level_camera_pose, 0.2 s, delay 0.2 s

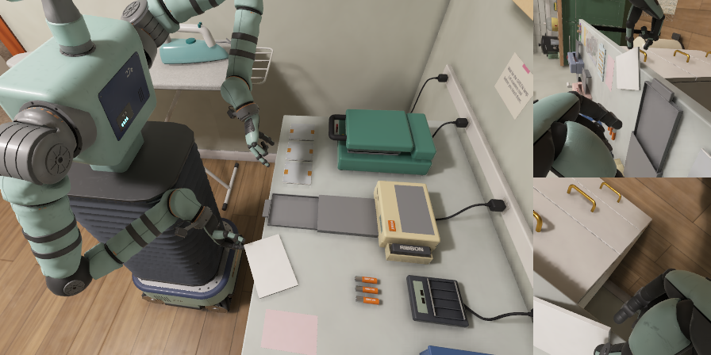R -118 715 370, 94 0 -35, 0 100 -1, 15, tips 13 20 105, 12 58 106, 5 37 62. L -35 598 596, 60 79 -10, 16 0 99, 51, tips 13 4 104, 13 -83 105, 5 -37 63. Camera 719, -5 76 64, 100 7 0
R470679343594500465500600499015t500500500i500500500m500500500 L491650399560579490516500599051t500500500i500500500m500500500

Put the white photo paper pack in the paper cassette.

R477679340594500465500600499004t500508500i501493500m500500501 L491650399560580491516500599051t500501500
